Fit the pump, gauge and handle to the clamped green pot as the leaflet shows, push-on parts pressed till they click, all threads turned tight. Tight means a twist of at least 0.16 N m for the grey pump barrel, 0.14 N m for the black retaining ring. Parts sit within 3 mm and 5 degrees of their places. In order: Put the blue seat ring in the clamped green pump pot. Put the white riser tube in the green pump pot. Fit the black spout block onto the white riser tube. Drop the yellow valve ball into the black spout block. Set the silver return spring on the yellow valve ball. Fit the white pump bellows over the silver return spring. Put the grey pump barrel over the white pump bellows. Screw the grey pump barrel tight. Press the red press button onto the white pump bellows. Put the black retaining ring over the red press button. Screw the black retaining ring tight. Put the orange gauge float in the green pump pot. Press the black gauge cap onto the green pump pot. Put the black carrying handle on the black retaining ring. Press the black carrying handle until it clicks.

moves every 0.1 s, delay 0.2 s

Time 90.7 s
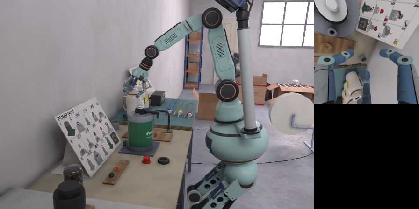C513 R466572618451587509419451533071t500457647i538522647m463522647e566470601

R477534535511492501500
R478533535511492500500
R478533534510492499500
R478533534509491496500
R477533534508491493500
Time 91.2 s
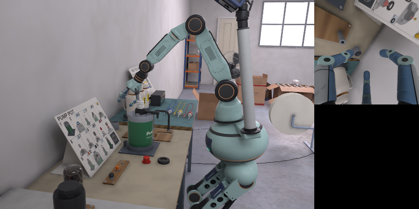C513 R454589637449584517416447510071t500457647i538522647m463522647e547480609

R478529532505492487500
R481526529502493482500
R483523525499493480500
R484520522497494480500
R485519521495494481500
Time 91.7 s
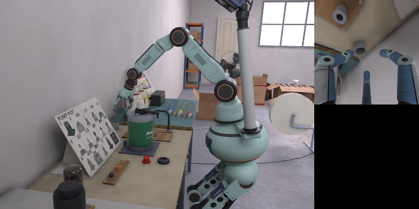C513 R444605655467593516406468493071t500457647i538522647m462522647e528498619

R485520521494494482500
R485523521493493485500
R486526521494492488500
R491525514496495494500
R496522506
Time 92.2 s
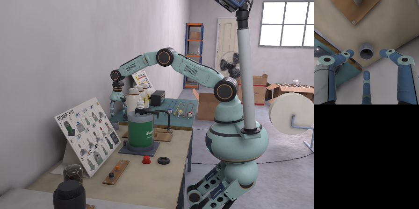C513 R437616666497600502402498482071t500457647i538522647m462522647e513531632

R498512501
R499504500
hold
hold
hold
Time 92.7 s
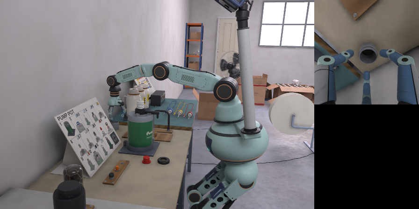C513 R435624669501600500402501479071t500457647i538522647m462522647e512539634

R498507499501500500500
R497515497
R498520498
R499520499
R499517500
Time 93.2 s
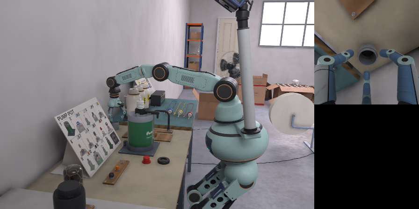C513 R434628668501600500402501479071t500457647i538522647m462522647e511543634

R500513500
R500506500
R500502500
hold
Rt500505500i496498500m505497500
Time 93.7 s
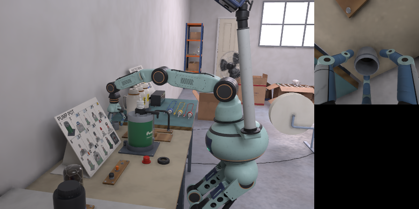C513 R434635668501600501402501479071t500457647i538522647m462522647e510547634

hold
Rt500505500i496498500
Rt500505500i496498500m505497500
Rt500505500i496497500m505497500
Rt500505500i496497500m505497500
Rt500502500i496497500m502499500
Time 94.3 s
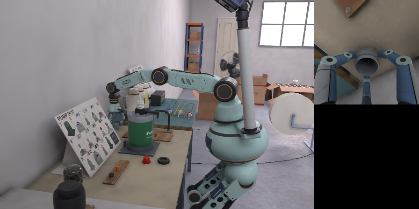C513 R434635668501600501402501479058t500464647i533519647m469518647e510547634

Rt500503499i496498499m504497498
Rt500507498i492496498m509494497
Rt500511497i488493496m513492495
Rt500510497
hold
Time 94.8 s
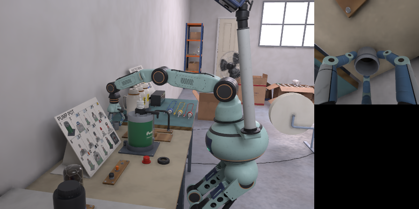C513 R434635668501600501402501479053t500466647i531518647m471517647e510547634

hold
R500490499
R501479497500499501500
R506473491502492504500
R510470485505485508500
R513472481508482512500
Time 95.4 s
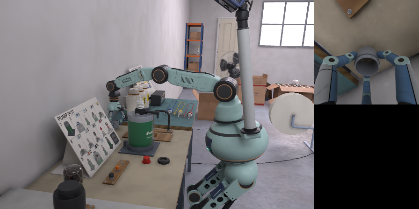C513 R435629667499600501403499477052t500467647i531518646m471517646e512536632

R515477481509482513500
R515480481510482514500
R514481480511483515500
R515481480511483514500
R516479479511481513500
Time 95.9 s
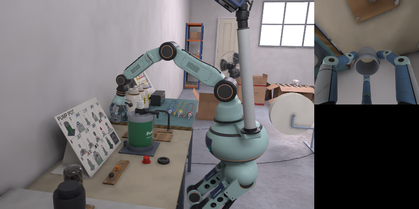C513 R440616657473595514418485445052t500467647i531518646m471517646e524503621

R518475475512478510500
R520470471514476507500
R520468469513474502500
R521466467513472497500
R521466468513473495500
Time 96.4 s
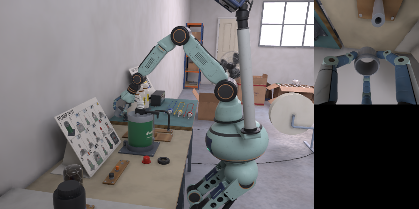C513 R449602643449584519450489414052t500467647i531518646m471517646e540485611

R521466467513473494500
R521466467513472494500
R520465468512471494500
R520465468512471494500
R521465467512471493500
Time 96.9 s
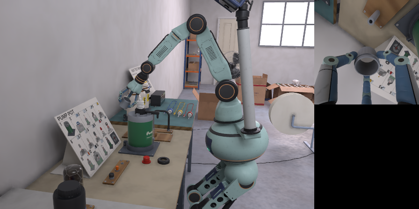C513 R460583625448585513501515401052t500467647i531518646m471517646e560473603

R519467469510472490500
R517469472508473487500
R514473476506476484500
R511477478505479482500
R510483479504480482500
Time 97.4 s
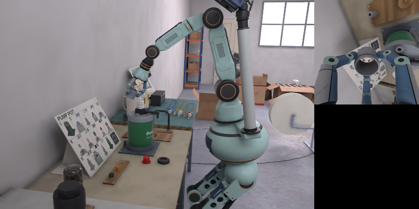C513 R471565608460591504554527420052t500467647i531518646m471517646e573468600

R511487478503479481500
R513492477503479482500
R514497475503478483500i488493496m512494497
R513505477501480487500
R511514481500483492500
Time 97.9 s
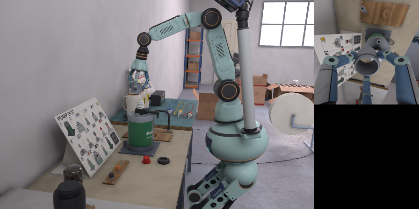C513 R478558596490599501586509450052t500467647i531518646m471517646e566470598

R506519489500491496500
R502519496500497498500
R500511500
hold
hold
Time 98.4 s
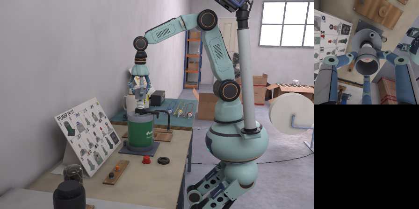C513 R482566589501600501595499469052t500467646i531518646m471517647e562472597

hold
R500500500
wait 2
R500501500500500501500
R500504500
R500505500
R499505500
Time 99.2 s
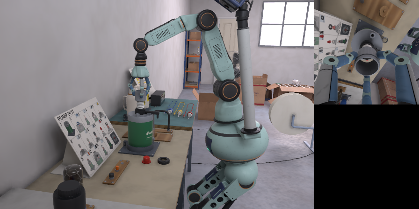C513 R482567589500600500595500469052t500467646i531518646m471517647e562472597

R500506500
R500506500
R500505500
R500505500
R500506500
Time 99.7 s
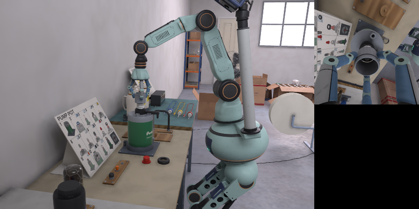C513 R482570589500600500595500469052t500467646i531518646m471517647e561472597

R500506500i487494496m511492496
R500505500
R500505500
R500505500
R500505500
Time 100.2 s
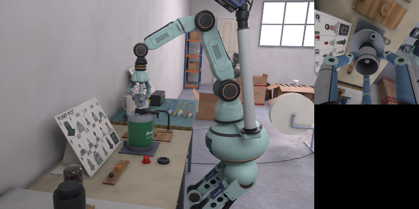C513 R482573589500600500595500469052t500467646i530518646m471516647e560473597

R500506500i488493496m512494496
R500506500
R500505500
R500505500
R500505500
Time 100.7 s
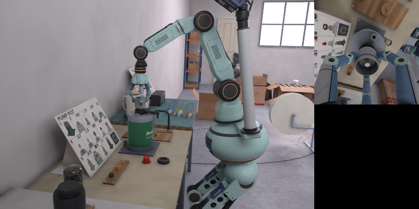C513 R482576589500600500595500469052t500467646i530518646m471517647e558473597

R500505500
R500504500
R500499500
hold
hold
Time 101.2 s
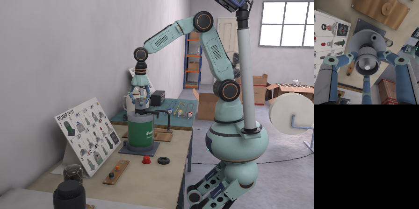C513 R482577589500600500595500469052t500467646i531518646m471517646e558473597

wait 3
R500500499
R500500499500503501500
R500500499500522501500
R500500499499542500500
R500501499499550500500
R500501499500553500500
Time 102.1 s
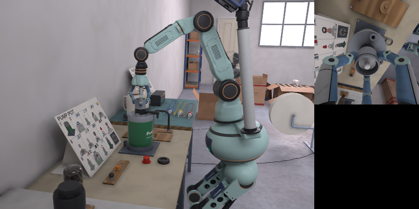C513 R482577589499600500585501448052t500466646i531517646m472517646e558473597

R500500499500553500500
R500500499499553500500
R500500499499554500500m510495497
R500501499499553500500
R500501499499553500500
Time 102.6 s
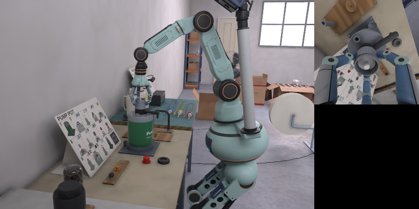C513 R482578590500600500504500400052t500466646i531517646m472516646e558473597

R500500499499554500500
R500500498499554500500
R500501498500553500500
R500501498500553500500
R499500498499554501500
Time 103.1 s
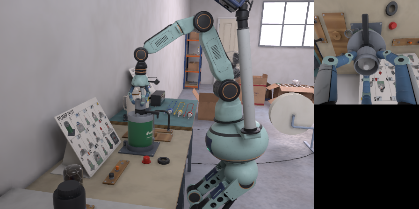C513 R482578590500600500419500442052t500466646i530517646m471516646e558473597

R499500499499553501500i490494497m512495497
R499501499499553501500
R499501498499552501500
R499500498499552500500
R499500499499552500500
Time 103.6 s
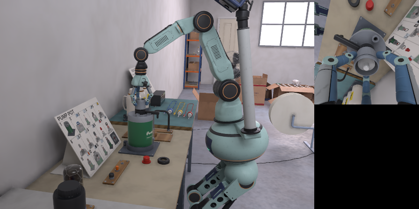C513 R482578590500600501407499538052t500466646i530517646m470516647e558473597

R499501499499553501500
R499501499499552501500
R499500499500553501500
R498501499500553501500i489492496m513494496
R499501499499552501500
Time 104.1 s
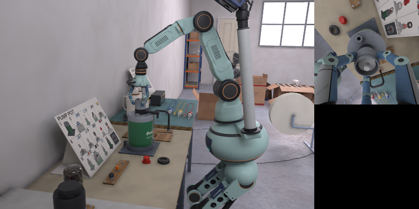C513 R482578589500600500481500598052t500467646i530518646m470517647e558473597

R499500499499553501500
R498501500499553500500
R499501500500554500500
R499500500500549501500t500506498i491494497m509495498
R499501500500530501500t500502499i497498499m503498499
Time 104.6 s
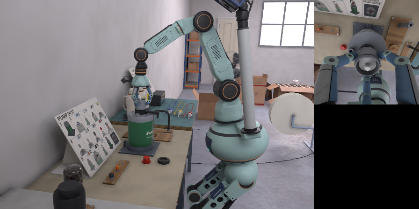C513 R482578589500600500572500570052t500467646i531518646m471518646e558474597

R499501500500510500500t500499500i501501500m499500500
Rt500497500i502502500m497501500
Rt500495500i504502500m495502500
R500500500t500493500i504503500m494502500
Rt500495500i502501500
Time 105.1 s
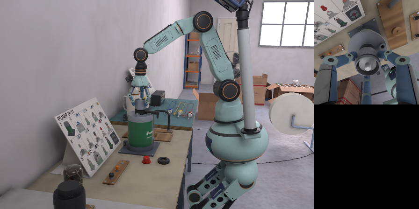C513 R482578589500600500592500539058t500465646i533519646m469519646e557474597

Rm498500500
R500500500500496500500
R500500500500477500500
R500500500500457500500
R500500500500448500500
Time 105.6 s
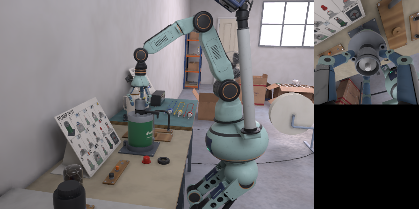C513 R482578589500600500589500545066t500459646i536521646m464520646e558474597

R500500500501447500500
R500500500501446500500
R500500500500447500500
R500500500500447500500
R500500500501445500500
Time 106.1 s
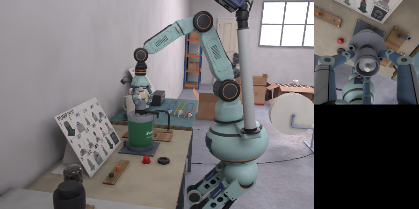C513 R482578589500600500513500599066t500459646i536521646m464520646e558474597

R500500500501445500500
R500500500500446499500
R500500500500447499500
R500500500501447500500
R500500500501446500500
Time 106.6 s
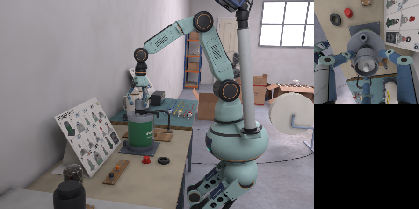C513 R482578589500600500422500562066t500459646i536521646m464520646e558474597

R500500500500446500500
R500500500500447500500
R500500500501446500500
R500500500501446500500
R500500500501447499500
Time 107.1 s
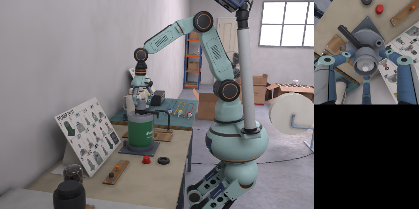C513 R482578589499600500406499465066t500459646i536521646m464520646e558473597

R500500500501446499500
R500500500500446500500
R500500500500446500500
R500500500501447500500
R500500500501447500500
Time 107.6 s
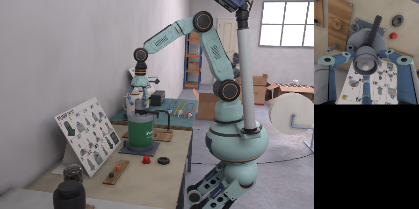C513 R482578589500600500481500402066t500459646i536521646m464520646e558474597

R500500500500446500500
R500500500500445500500
R500500500501447500500
R500500500501447500500
R500500500500451500500
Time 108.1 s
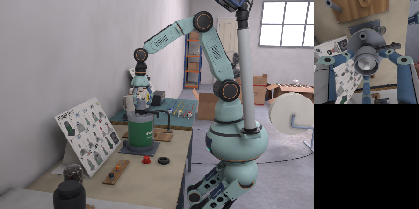C513 R482578589500600500574500433066t500459646i536521646m464520646e558474597

R500500500500469500500
hold
hold
R500500500500500500500t500504500i496498500m504498500
hold
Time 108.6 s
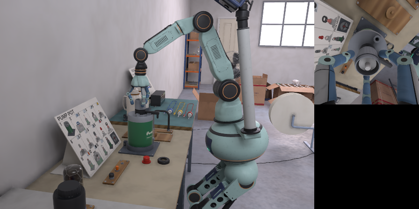C513 R482578589500600500599500484066t500459646i536521646m464520646e558474597

Rt500504500i496498500m504498500
Rt500504500i496498500m504498500
Rt500504500i500500501m504498500
Rt500504500i501500500m504498500
Rt500500501i498499500m501499500
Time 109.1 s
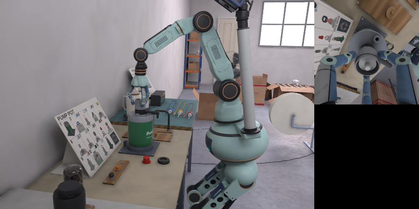C513 R482578589500600500599500484056t500465646i532519647m469518646e558474597

Rt500503499i492495498m505497498
Rt500507498i488493497m510494497
Rt500509497i487492496m512493496
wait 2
R500500500500523500500
R500500500500545500500
R500500500500553500500
R500500500499554501500
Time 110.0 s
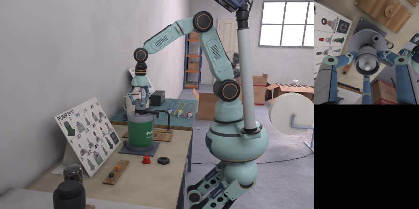C513 R482578589500600500592500461053t500466646i532517647m471517646e558474597

R500500500499554501500
R500500500499553500500i487495497m510494497
R500500499500554500500
R501500499500555500500
R501500499499554500500
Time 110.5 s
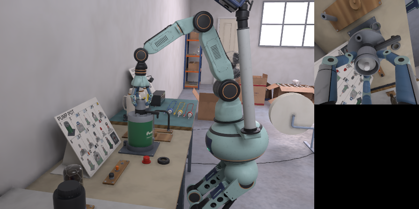C513 R481578590499600500515500401053t500466646i531517646m471516646e558474597

R500500499499554500500
R500500499499553500500
R500500498499554500500
R500500498499554501500
R500500498499553501500
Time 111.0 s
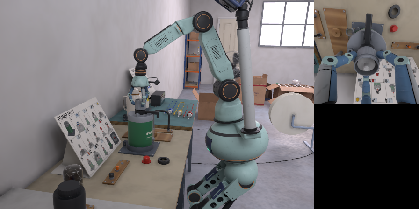C513 R482579590500600500424500435053t500465646i530517646m470515646e557474597

R500500498499553500500t500510497i491495497m512496496
R499500498499553500500
R499500498500554500500
R499500498500555501500
R499500498499554501500
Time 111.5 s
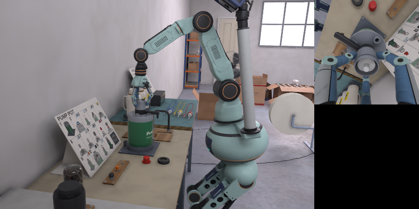C513 R482579590500600500405500531053t500465646i529517646m469516646e557474597

R499500499499553501500t500509498m514495496
R499500499499554501500
R498500499499554501500
R498500499499553500500
R498500499499555500500
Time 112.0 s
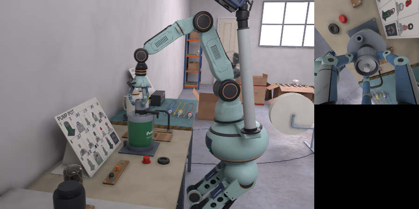C513 R482579589500600500477500597053t500467646i530518646m470517646e558474597

R498500499500555501500i490493497m512493496
R499500500500554501500
R499500500500553501500
R499500500500551500500t500505498i492495497m509494497
R499500500500532500500t500502499i497499499m503498499
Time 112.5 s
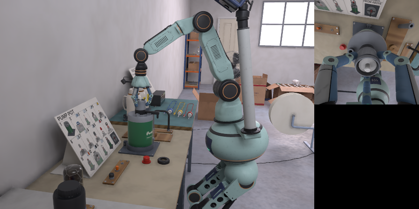C513 R482579589500600500571500571053t500467646i531518647m471518646e557474597

Rt500499500i500501500m499501500
R500500500500502501500t500497500i502502500m497502500
R500500500t500495500i504502500m496502500
Rt500494500i504502500m495502500
Rm497501500
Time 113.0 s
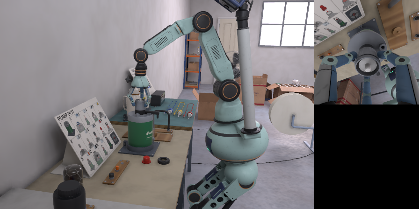C513 R482579589499600500592501539058t500465646i533519647m468519646e558474597

Ri501500500
R500500500500496500500t500499501
R500500500500478499500
R500500500500458499500
R500500500500450500500
